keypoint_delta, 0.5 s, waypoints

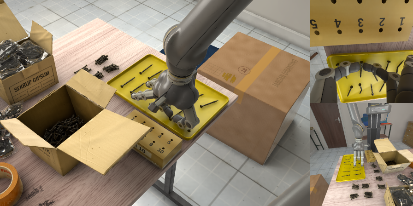R 78 728 652, -1 99 13, -71 -10 69, 5, tips 0 -16 158, 30 123 158, 0 13 160, -30 125 157. Camera 1487, 3 72 70, 100 -4 0

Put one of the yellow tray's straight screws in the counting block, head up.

R500501500496500504504501497t500504501i500502498m500495500r500499500
